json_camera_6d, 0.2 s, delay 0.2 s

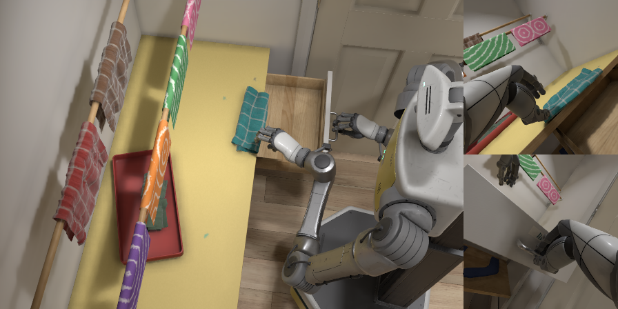R 394 -96 2064, -69 1 72, -58 -60 -55, 3, tips 17 41 133, 26 57 135, 7 63 136, -11 64 131. L 117 -46 1858, -54 1 84, 61 70 38, 34, tips 14 -26 134, 25 -76 135, 7 -76 135, -11 -76 131. Base. Camera 2441, 0 -47 -88
{"right": {"position": [0.394, -0.096, 2.064], "rotation": [-0.424, 0.800, -0.424, -0.583, -0.599, -0.549], "gripper": 0.003, "thumb": [0.017, 0.041, 0.133], "index": [0.026, 0.057, 0.135], "middle": [0.007, 0.063, 0.136], "ring": [-0.011, 0.064, 0.131]}, "left": {"position": [0.117, -0.046, 1.858], "rotation": [0.580, -0.718, 0.385, 0.606, 0.696, 0.385], "gripper": 0.034, "thumb": [0.014, -0.026, 0.134], "index": [0.025, -0.076, 0.135], "middle": [0.007, -0.076, 0.135], "ring": [-0.011, -0.076, 0.131]}, "base": [0.000, 0.000, 0.000]}

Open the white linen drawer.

{"right": {"position": [0.411, -0.095, 2.062], "rotation": [-0.427, 0.797, -0.428, -0.583, -0.604, -0.543], "gripper": 0.000, "thumb": [0.017, 0.074, 0.116], "index": [0.020, 0.036, 0.125], "middle": [0.006, 0.048, 0.128], "ring": [-0.011, 0.058, 0.129]}, "left": {"position": [0.118, -0.046, 1.858], "rotation": [0.580, -0.717, 0.386, 0.605, 0.697, 0.385], "gripper": 0.034, "thumb": [0.015, -0.025, 0.134], "index": [0.025, -0.076, 0.135], "middle": [0.006, -0.076, 0.135], "ring": [-0.011, -0.076, 0.131]}, "base": [0.000, 0.000, 0.000]}
